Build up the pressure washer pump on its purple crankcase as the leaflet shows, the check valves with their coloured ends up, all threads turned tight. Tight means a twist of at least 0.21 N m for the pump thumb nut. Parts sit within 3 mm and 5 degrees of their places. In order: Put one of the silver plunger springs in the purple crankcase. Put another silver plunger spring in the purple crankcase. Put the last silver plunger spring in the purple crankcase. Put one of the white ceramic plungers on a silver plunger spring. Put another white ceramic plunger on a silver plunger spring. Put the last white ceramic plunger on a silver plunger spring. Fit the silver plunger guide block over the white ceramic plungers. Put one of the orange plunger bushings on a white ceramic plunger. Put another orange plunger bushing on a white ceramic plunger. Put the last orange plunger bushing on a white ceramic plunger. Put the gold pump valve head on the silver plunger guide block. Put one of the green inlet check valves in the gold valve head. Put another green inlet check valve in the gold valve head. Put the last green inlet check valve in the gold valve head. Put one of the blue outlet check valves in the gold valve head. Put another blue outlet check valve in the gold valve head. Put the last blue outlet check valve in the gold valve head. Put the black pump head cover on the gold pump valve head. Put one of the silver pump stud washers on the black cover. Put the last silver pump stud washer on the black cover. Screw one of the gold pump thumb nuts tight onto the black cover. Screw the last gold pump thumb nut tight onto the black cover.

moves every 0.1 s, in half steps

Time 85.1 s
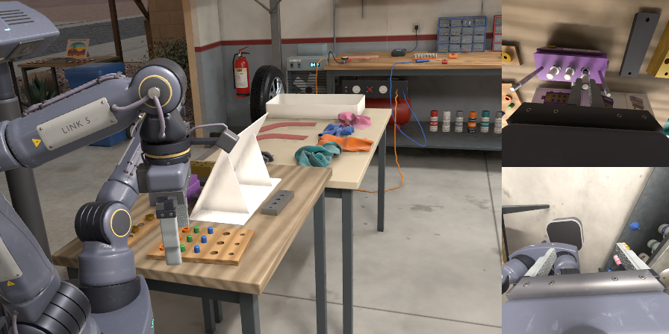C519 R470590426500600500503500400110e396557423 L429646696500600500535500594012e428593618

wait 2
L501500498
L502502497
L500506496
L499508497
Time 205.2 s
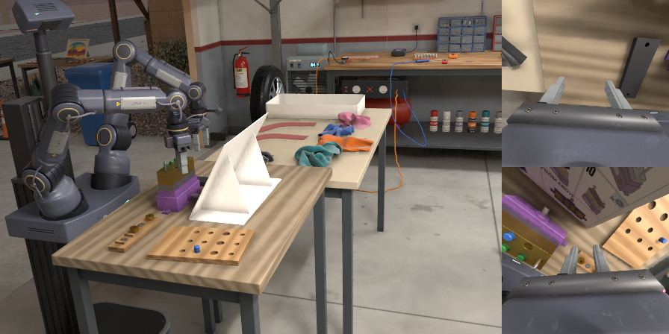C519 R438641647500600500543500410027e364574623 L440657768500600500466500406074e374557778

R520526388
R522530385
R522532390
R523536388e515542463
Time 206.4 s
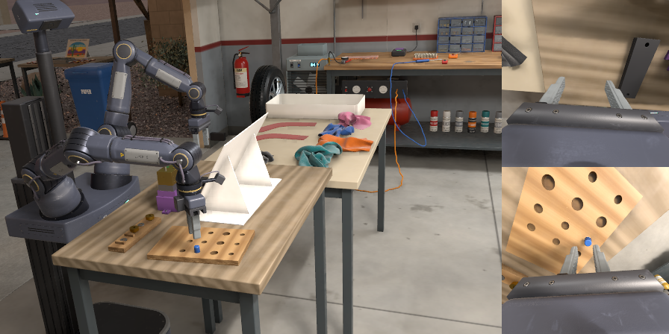C519 R452666584500600500543500410027e377602607 L440657768500600500466500406074e374557778

R500516488
R499504497
hold
hold
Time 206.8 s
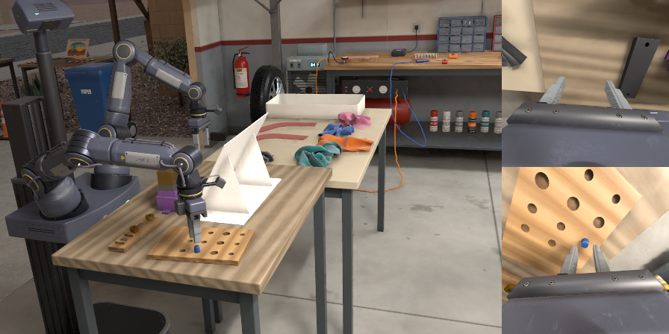C519 R452668583500600500543500410027e377603606 L440657768500600500466500406074e374557778

hold
hold
hold
R499498502
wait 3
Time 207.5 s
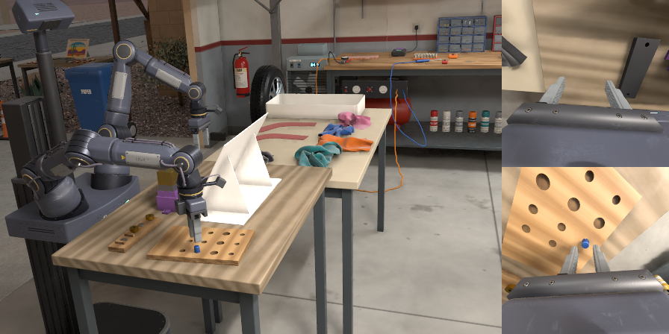C519 R452668584500600500543500410027e377603606 L440657768500600500466500406074e374557778

R497512501
R497526501
R498530499
R498524499
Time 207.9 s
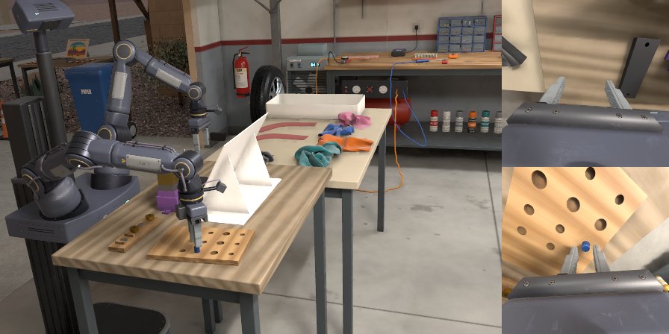C519 R452672584500600500543500410027e377605606 L440657768500600500466500406074e374557778

R496518500
R496510500
R498504499
hold
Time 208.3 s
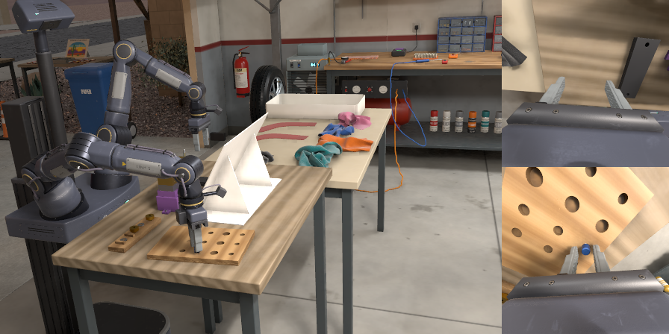C519 R452675584500600500543500410027e377605605 L440657768500600500466500406074e374557778

hold
R497498501500500500473
hold
R498500499
hold
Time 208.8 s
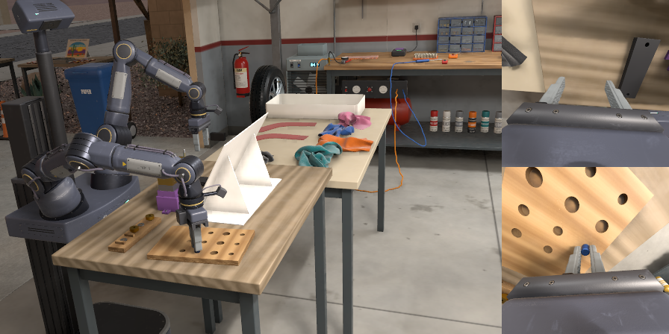C519 R452675584500600500543500410015e378605605 L440657768500600500466500406074e374557778

hold
hold
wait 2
R497480501
R496460507
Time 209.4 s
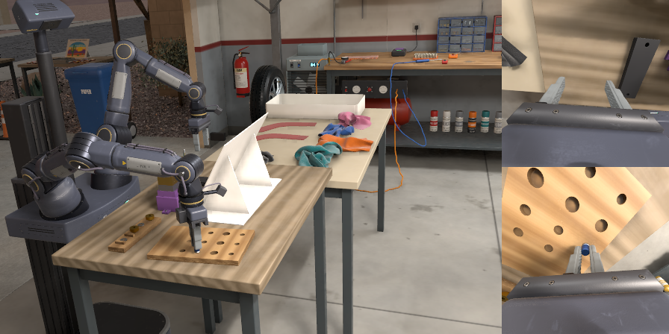C519 R452672584500600500543500409014e378605605 L440657768500600500466500406074e374557778

R490446529
R483444555
R477442582e466440510
R471442599
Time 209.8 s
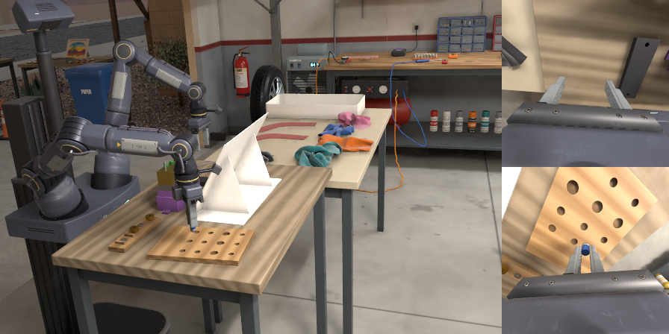C519 R448661598500600499543499410014e372594607 L440657768500600500466500406074e374557778

R468446604
R469450610
R468454612
R468456612
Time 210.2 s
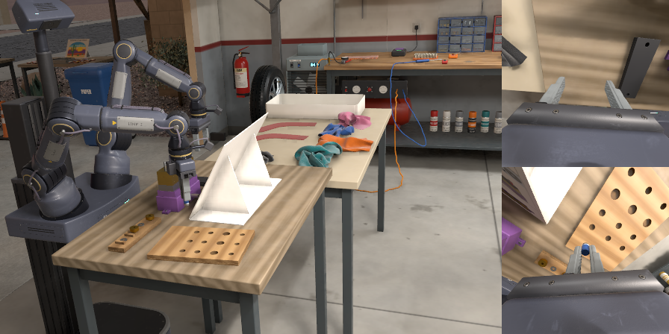C519 R442650621500600499543499409014e365581613 L440657768500600500466500406074e374557778

R468458612
R467460613
R466462615e490474529
R467466613
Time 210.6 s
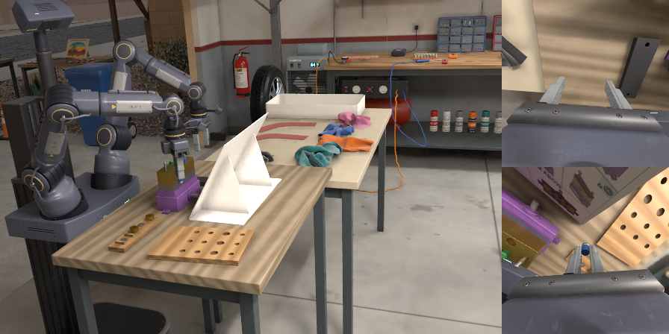C519 R435642646500600499542499409014e362573621 L440657768500600500466500406074e374557778

R467470613
R466472615
R469480607
R473490591
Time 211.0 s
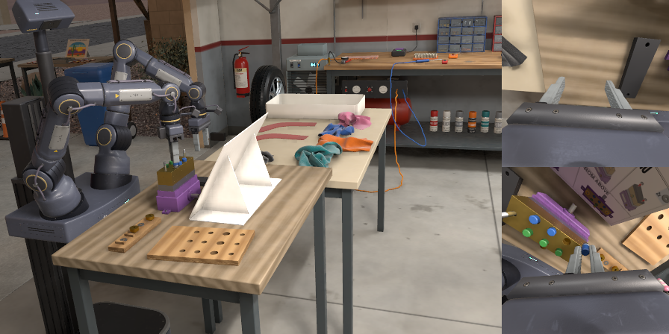C519 R429637670500600499543499409014e362569629 L440657768500600500466500406074e374557778

R481504563
R488512539
R491512518
R495504504
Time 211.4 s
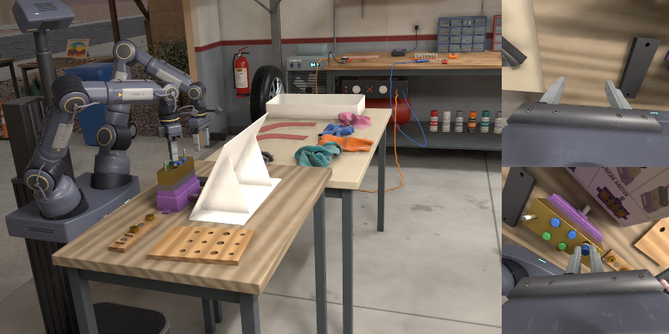C519 R426639678500600500542500409014e364569632 L440657768500600500466500406074e374557778

hold
hold
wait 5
R498500496
R498502496
